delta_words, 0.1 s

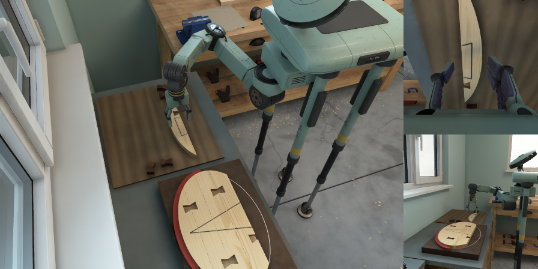R -90 999 947, 1 100 -1, -94 1 -33, 70. Base. Camera 1097, 0 76 65, 100 -1 0

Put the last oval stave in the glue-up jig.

R left 7 down 18 away 13 tipaway 0 B500500500
